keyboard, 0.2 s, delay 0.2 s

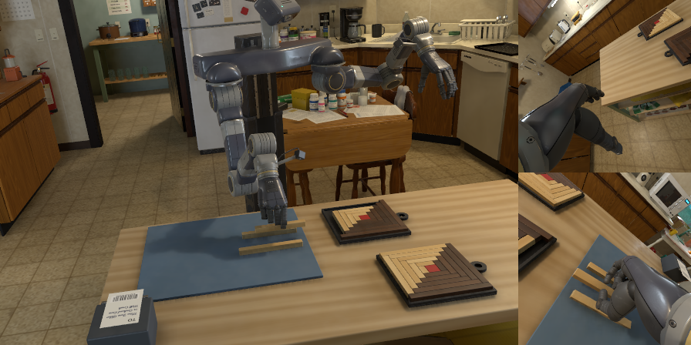R 12 647 1170, 4 100 1, 13 1 -99, 4, tips 18 33 106, 18 60 108, 7 44 67, -10 41 59, -22 41 54. L 567 412 1611, 0 100 0, -42 0 91, 96, tips 15 12 123, 21 -106 124, 4 -106 125, -13 -107 122, -28 -104 102. Base. Camera 696, -3 38 92, 100 8 0

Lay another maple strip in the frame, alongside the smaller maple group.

R> d42 r4 w31 l1 x4
